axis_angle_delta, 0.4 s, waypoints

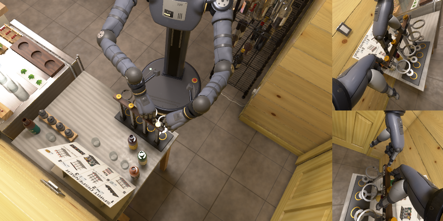R 663 29 288, 1 0 -100, 70 72 1, 69, tips 15 -12 123, 11 100 125, 6 43 74, -10 40 66, -21 39 60. L 684 148 286, 0 0 -100, -48 88 0, 69, tips 15 12 123, 14 -100 125, 6 -44 74, -10 -40 66, -21 -39 60. Base. Camera 1161 194 1463, -41 -7 -91, -26 96 4

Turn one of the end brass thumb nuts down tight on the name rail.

right position: -1.7 2.3 -0.1; rotation: 0.04 0.30 0.95 1.1; gripper: 7.2; thumb: 0.0 0.0 0.0; index: 0.9 0.9 -0.2; middle: 0.0 0.0 0.0; ring: 0.0 0.0 0.0; little: -0.1 0.0 -0.1
left position: 1.4 -2.1 0.0; rotation: -0.05 -0.97 -0.25 0.2; gripper: 7.5; thumb: 0.0 0.0 0.0; index: 0.1 -1.2 -0.4; middle: 0.0 0.0 0.1; ring: 0.0 0.0 0.0; little: 0.0 0.0 0.0
base: 0.0 0.0 0.0
